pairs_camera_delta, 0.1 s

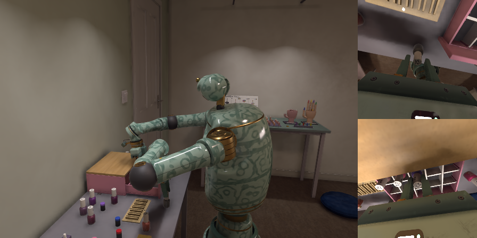R -204 262 1308, 15 97 20, 17 -22 96, 20. L -56 336 1101, 16 97 20, 17 -22 96, 37. Base. Camera 661, 1 -97 -23

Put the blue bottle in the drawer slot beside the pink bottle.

R: position x=+0 y=+13 z=+3 rotation rx=+0.0 ry=+0.0 rz=+0.2 grip=-20 | L: position x=+0 y=+9 z=+2 rotation rx=+0.1 ry=+0.0 rz=+0.2 | base forward=+0 left=+0 turn_left=+0.0
